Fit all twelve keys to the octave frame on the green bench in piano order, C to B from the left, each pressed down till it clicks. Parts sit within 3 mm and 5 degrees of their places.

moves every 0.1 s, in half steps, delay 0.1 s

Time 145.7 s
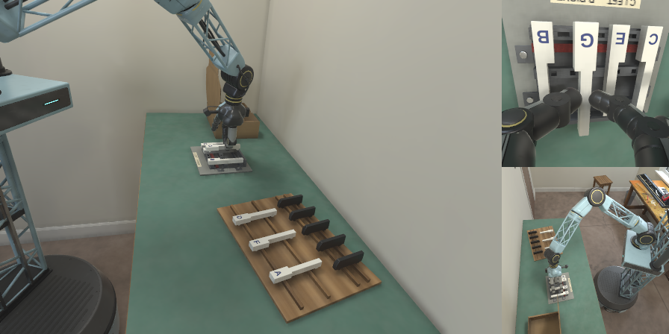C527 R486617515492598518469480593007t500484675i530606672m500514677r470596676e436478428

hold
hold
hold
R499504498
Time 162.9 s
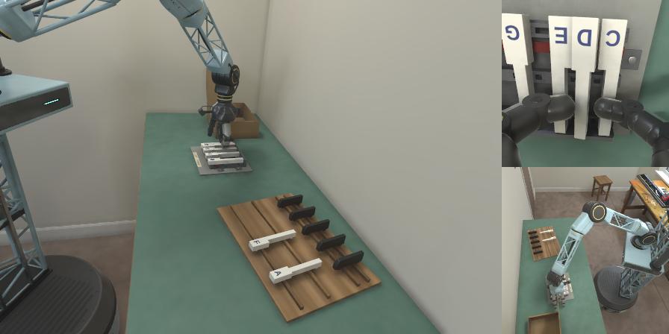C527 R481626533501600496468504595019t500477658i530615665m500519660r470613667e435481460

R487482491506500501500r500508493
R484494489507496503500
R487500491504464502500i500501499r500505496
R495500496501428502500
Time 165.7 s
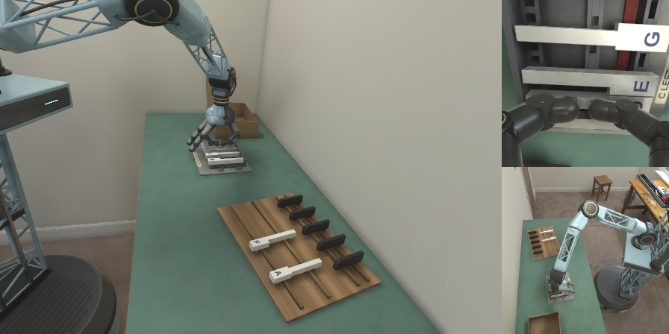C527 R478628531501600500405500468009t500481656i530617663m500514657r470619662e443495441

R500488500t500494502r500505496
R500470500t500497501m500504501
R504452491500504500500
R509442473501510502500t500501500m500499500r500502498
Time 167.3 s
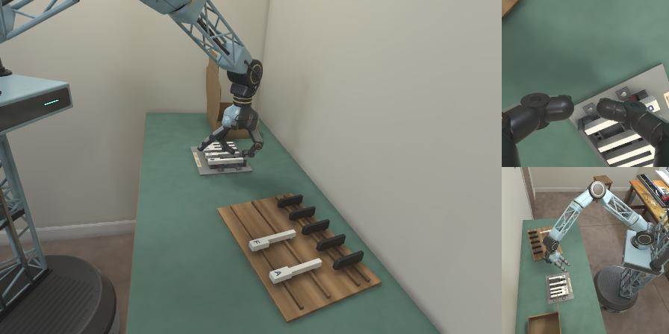C527 R500611478500600500404500527022t500476658i530625657m500522660r470622659e433480406

R542500401500532500500
R541500399500532500500e490506457
R541498399497532499500e490508457
R541500399497532499500
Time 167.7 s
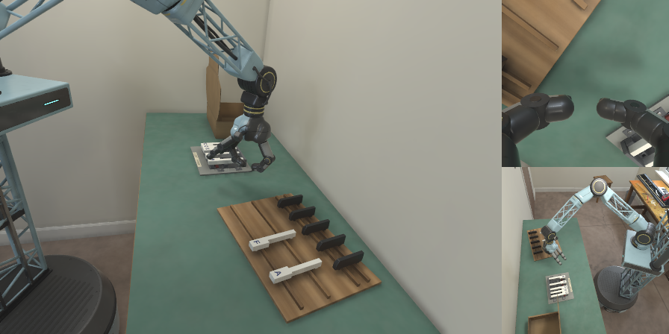C527 R508611457500600501413499549022t500476658i530625657m500522660r470622659e431480396

R542500401500530500500
R539500400500528500500
R541502399500528500500
R541504399499526498500
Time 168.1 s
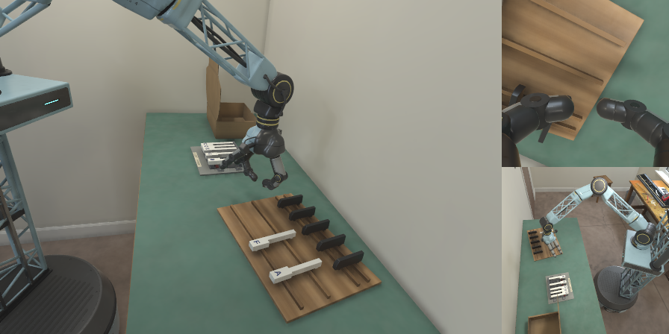C527 R517611435500600500427499568022t500476658i530625657m500522660r470622659e429483388

R540510402499526498500
R538516403499530498500
R532522416500532500500e505534478
R526526436500530500500e507534484
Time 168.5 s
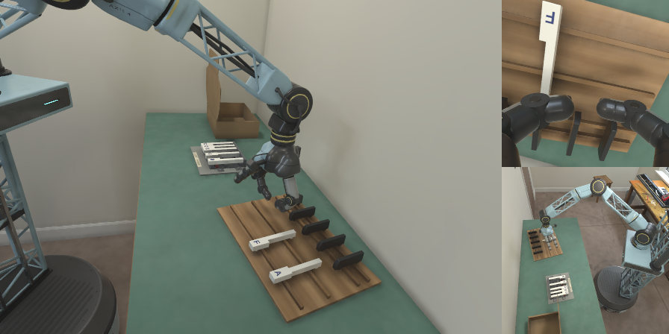C527 R526614413500600500443500582022t500476658i530625657m500522660r470622659e429488382

R517530459499520498500e509528492
R510532478e508524495
R504526491499502498500
hold
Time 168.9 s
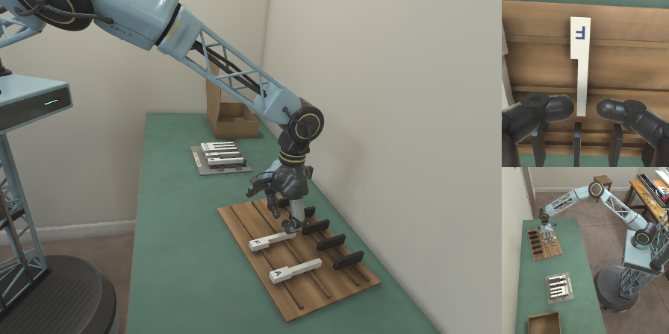C527 R530620403500600501456499590022t500476658i530625657m500522660r470622659e431495379

hold
hold
R500500500
R500504500
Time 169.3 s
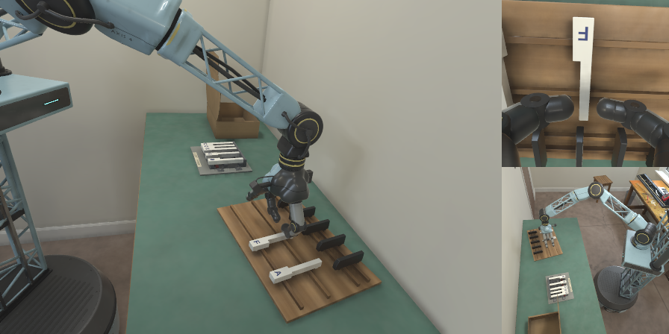C527 R530621403500600500456500590022t500476658i530625657m500522660r470622659e431496379

R501516502
R502530503
R501536502
R500532500
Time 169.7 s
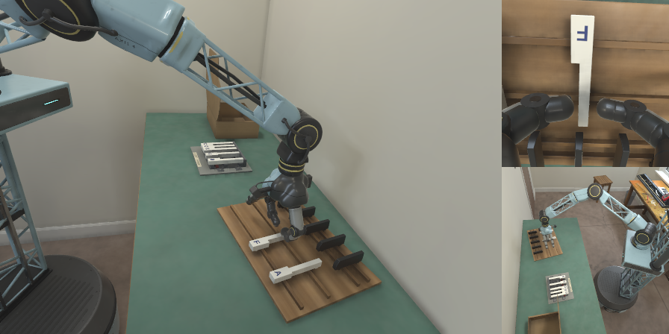C527 R530626403500600500456500590022t500476658i530625657m500522660r470622659e432498380

hold
R500506500
hold
Rt500502500m500498500r500502498
Rt500505500m500495500
hold
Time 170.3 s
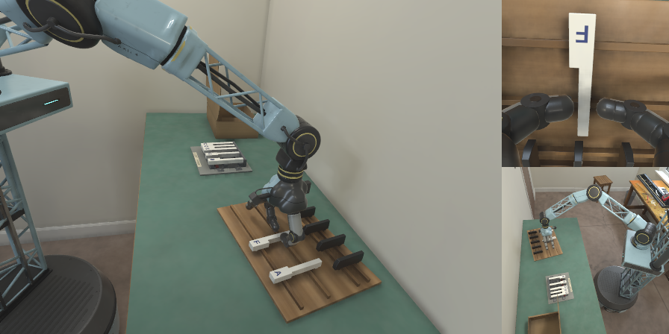C527 R530629403500600500456500590022t500476658i530625657m500521660r470622659e433501380

Rt500504500m500495500
Rt500503500m500495500
Rt500503500m500495500
Rt500504500m500495500
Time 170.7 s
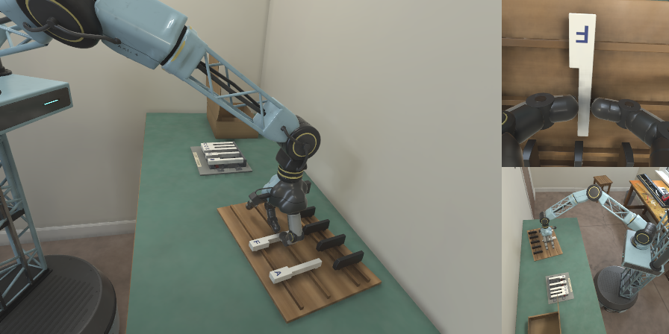C527 R530629403500600500456500590011t500481658i530625657m500516660r470621660e433500380

Rt500504500m500495500
Rt500504500m500495500
Rt500501498i500499501m500497498
Rt500503497i500494505m500493495r500500499
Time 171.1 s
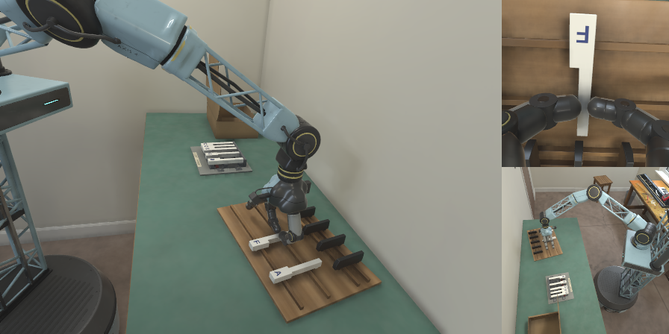C527 R530629403500600500456500590006t500483659i530625657m500512661r470621660e433500380

Rt500506495i500493506m500489492r500496503
R500496500i500492506m500489493r500493506
R500482500t500508496i500492506m500488494r500494505
R500468500i500492506r500495503
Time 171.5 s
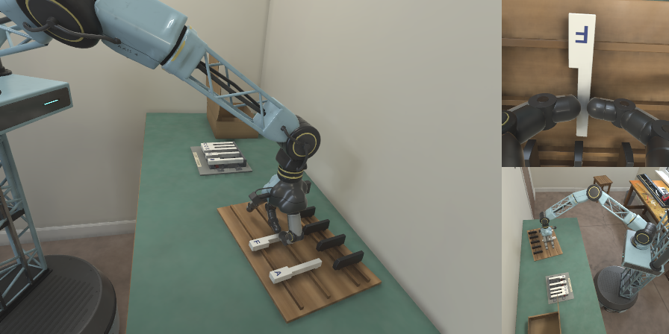C527 R530629403500600500456500590005t500483658i530618662m500512660r470615666e433500380

R500464500i500492505r500496503
R500468500i500492505r500497502
R500482500i500492505
Ri500492505
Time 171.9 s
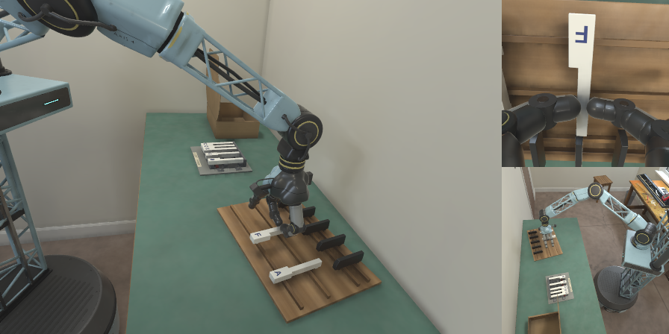C527 R530622403501600500456500590005t500483659i530609669m500511660r470608671e431496380

Ri500492505
Ri500492504r500499501
R498496501
R497482507
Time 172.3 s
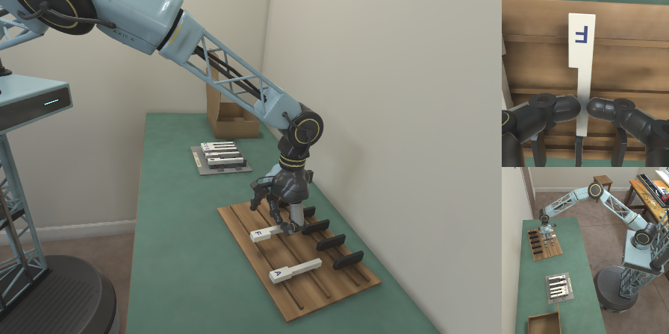C527 R530622403500600500456500590005t500483659i530600674m500511660r470608670e431496380

R493466519i500497501r500500499
R482462547498502501500
R471468575e494460525
R466478592500502500500
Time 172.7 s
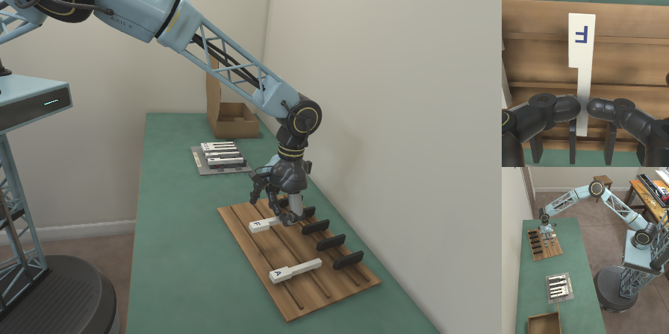C527 R528616408500600500457500590005t500483659i530595676m500511660r470604673e430490382

R462486597500502500500
R462492602500502500500
R463498603501502502500
R462498602501504502500
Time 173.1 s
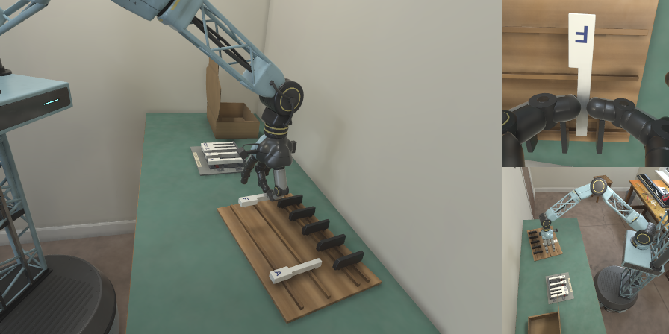C527 R521612429501600499458501591005t500483659i530594676m500511660r470602674e429482390

R459500601
R460498603500502500500e505482549
R462500602500504500500e506486551
R461500600e506486555
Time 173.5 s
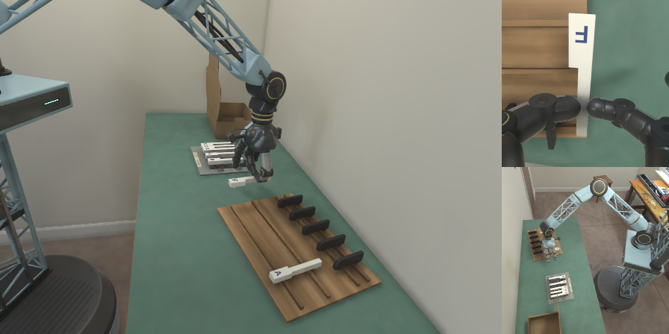C527 R512612451501600499460501592005t500483659i530594676m500511660r470602674e431477402

R460500603500502500500e507488557
R460500603500502500500
R462500602501504502500
R462498602
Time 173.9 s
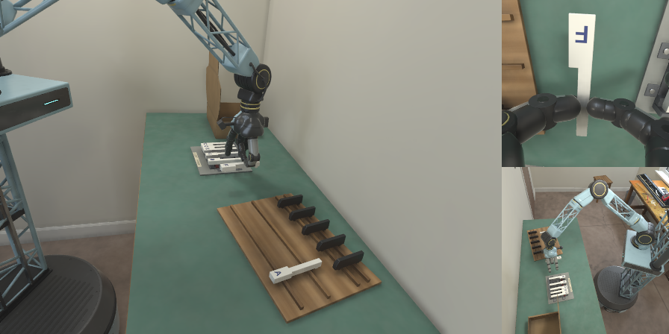C527 R504613473501600499462502593005t500483659i530594676m500511660r470602674e432474414

R460500603500502500500
R459500601
R460502603500502500500
R462506602e504508563
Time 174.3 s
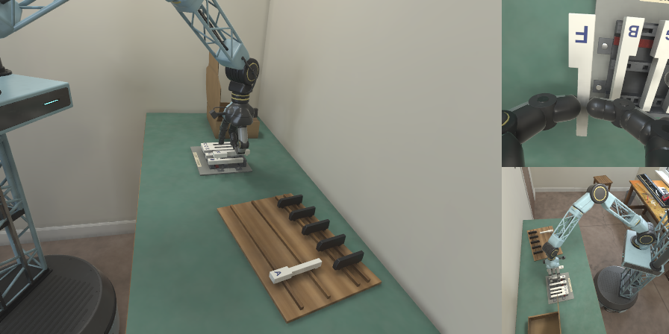C527 R496613495501600498464502593005t500483659i530594676m500511660r470602674e433472429

R463512599500502500500e506514562
R467522587500504500500
R472528572
R482532547502502499500
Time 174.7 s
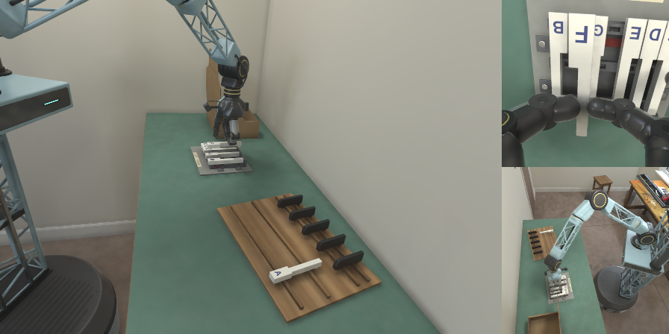C527 R488615516501600498467502594005t500483659i530594676m500511660r470602674e434475443

R490530522
R495516508
hold
hold
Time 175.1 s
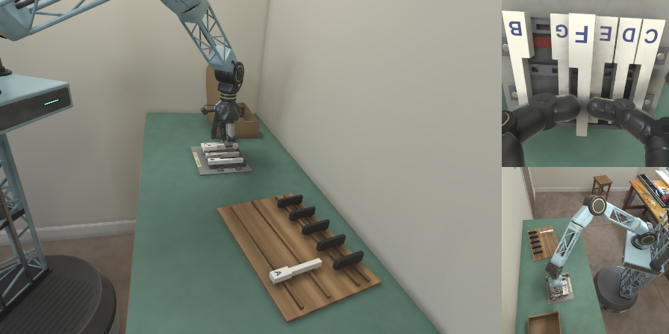C527 R485621523501600498468502595005t500483659i530594676m500511660r470602674e435478449

hold
R497502499
R494506499
R496512498
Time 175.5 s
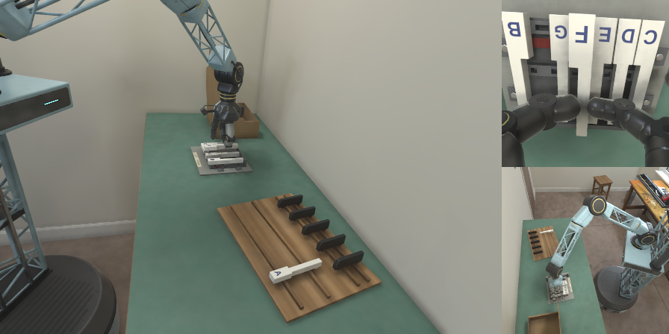C527 R485622523501600498467502595005t500483659i530594676m500511660r470602674e435478449

R499516498
R503514501497500499500
R506510501
R506510501500500500500
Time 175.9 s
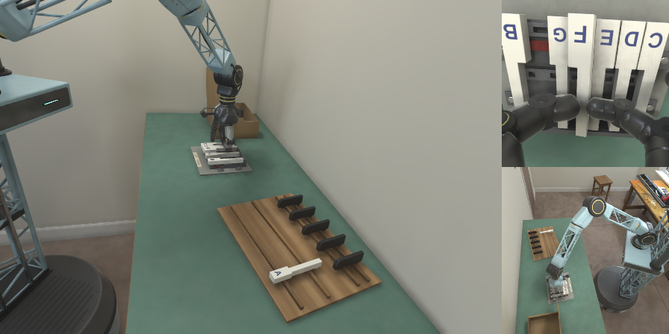C527 R485624523501600497467503594005t500482659i530594676m500511659r470602674e436480450

R503512501
R501508502t500510493m500493498r500506496
hold
hold
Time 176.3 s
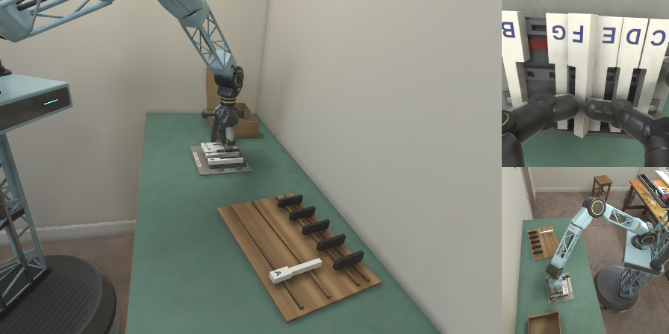C527 R485625523501600498468503595004t500481660i530594676m500509657r470602674e436481450

R500498500
R499488498
R499482498
R499480498
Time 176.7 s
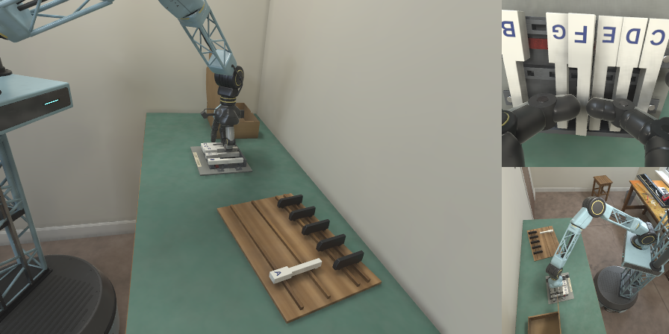C527 R485624523501600498468503595005t500483659i530594676m500511660r470603674e436480450

R501482497m500489494
R501484497
hold
R500496500
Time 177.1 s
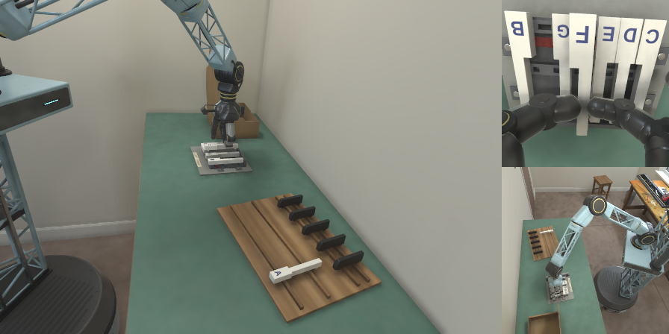C527 R485621522501600498467503594005t500483658i530594676m500512661r470603674e435478449

hold
hold
R497504499502500499500
R494510501505500497500
R496510500
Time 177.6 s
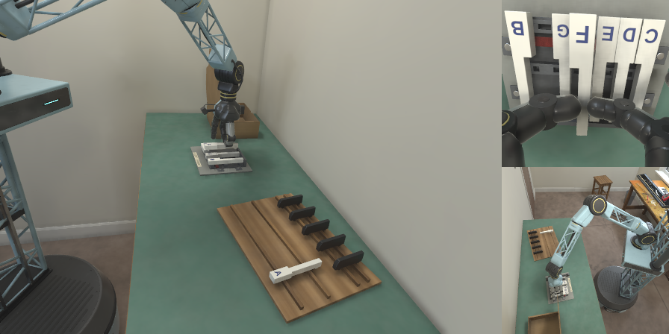C527 R485621523501600498467502594005t500483658i530594676m500512661r470603674e435478449

R499508498
hold
hold
hold
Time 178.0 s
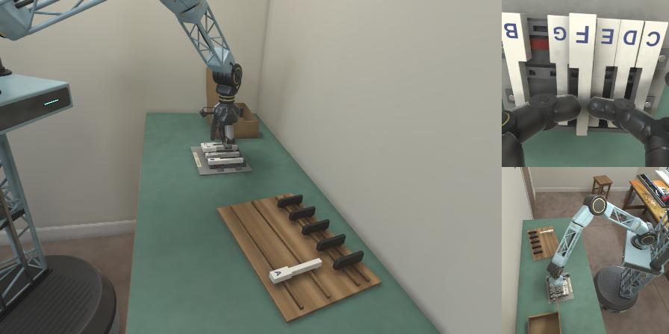C527 R485623523502600500467501595005t500483658i530594676m500512661r470603674e435478449

R500502500
R498504501503500501500
R498504501
R502506499
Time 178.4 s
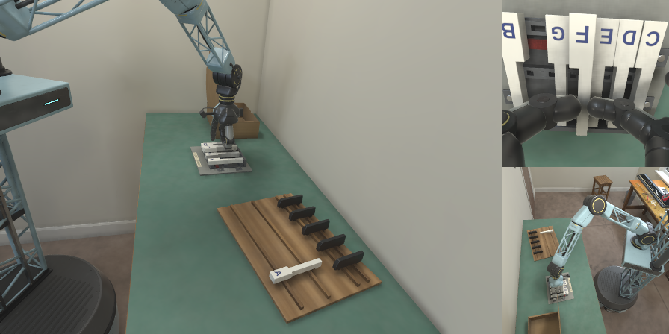C527 R485623523502600501467500595005t500483658i530594676m500512661r470603674e435478448

R503506501
R503506501
R502506499
R502508499
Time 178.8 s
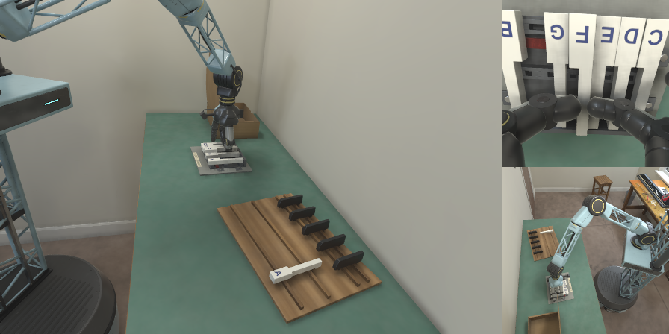C527 R485625523502600501467500595005t500483658i530594676m500512661r470603674e436479449

R500506500
hold
Rm500488492
hold
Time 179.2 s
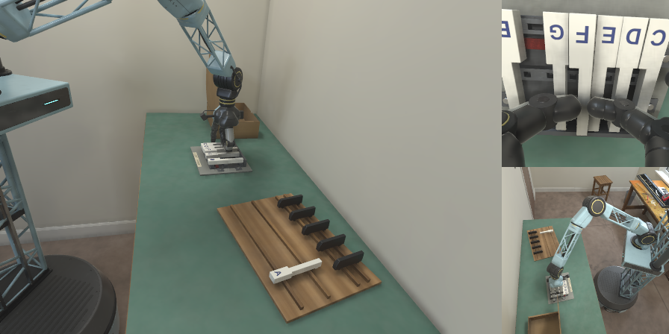C527 R485626523502600501467500595005t500483658i530594676m500512661r470603674e436480449

Rt500506497m500491495r500504497
Rt500502499m500497498r500502499
Rt500499500m500501500r500501500
hold
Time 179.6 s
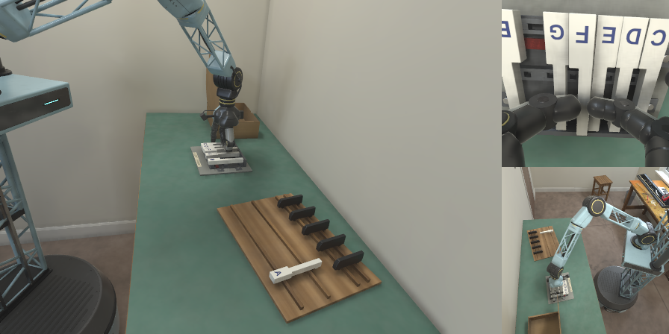C527 R485626523502600501467500595005t500483658i530594676m500512661r470602674e436480449

Rt500498500m500501500
Rt500498500m500502500r500499500
Rt500496500i500506497m500505500r500504498
Rt500495500i500513493m500507500r500510493
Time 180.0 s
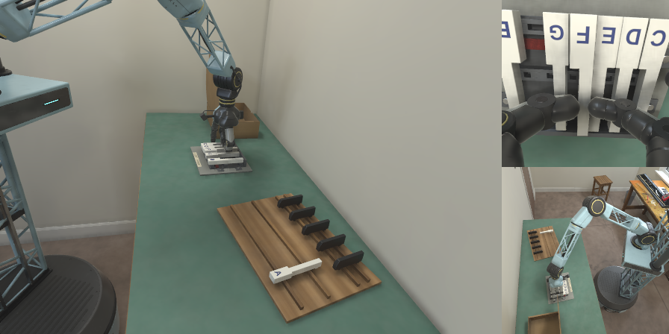C527 R485626523502600501467500595008t500482658i530595676m500513661r470602674e436480449

Rt500497500i500520489r500515490
Ri500520488r500515488
Ri500516489r500512491
Ri500510492
